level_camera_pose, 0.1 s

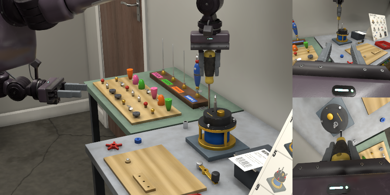R 171 463 1385, 0 100 -1, -100 0 9, 33. L -228 531 1443, 98 0 -20, -20 0 -98, 49. Base. Camera 693, -1 36 93, 100 4 0
R543616596500600499400500509033 L443633611598500480480500402049 B500500500

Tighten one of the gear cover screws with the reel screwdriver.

R543613596500600499400500508000
